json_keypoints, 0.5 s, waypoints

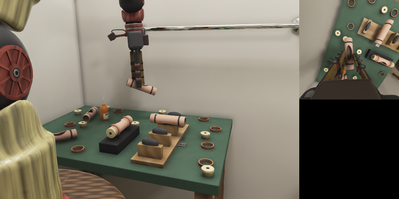R 701 -171 160, 1 -5 -100, -100 -5 -1, 29. Camera -233 -183 336, 97 -3 -26, -4 -100 -2
{"arm": {"points": [700.1, -165.0, 279.8, 725.5, -169.4, 160.1, 676.9, -171.9, 159.8]}}

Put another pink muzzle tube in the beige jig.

{"arm": {"points": [642.6, -282.3, 265.3, 670.2, -224.7, 161.9, 631.4, -219.4, 161.8]}}
